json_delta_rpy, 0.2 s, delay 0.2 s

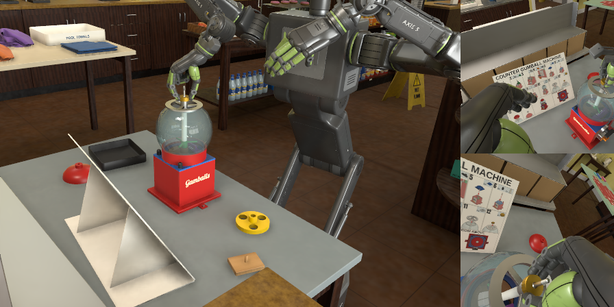R 435 -199 339, -1 1 -100, 63 -78 -1, 21, tips 17 29 124, 24 64 125, 6 65 125, -10 40 60, -21 40 54. L 416 128 489, -22 -46 -86, -90 43 0, 96, tips 15 12 123, 21 -106 124, 4 -106 125, -13 -107 122, -28 -104 102. Base. Camera 1319 616 722, -73 -53 -43, -60 80 5

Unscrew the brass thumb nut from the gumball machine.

{"right": {"position": {"x": -0.5, "y": 0.4, "z": -0.3}, "rotation": {"roll": 0.3, "pitch": -0.4, "yaw": 22.5}, "grip": 0.06, "thumb": {"thumb_x": -1.0, "thumb_y": -0.1, "thumb_z": 0.7}, "ring": {"ring_x": 0.1, "ring_y": 0.4, "ring_z": -1.2}, "little": {"little_x": -0.2, "little_y": 0.4, "little_z": -1.0}}, "left": {"position": {"x": -0.2, "y": -0.5, "z": 0.1}}}
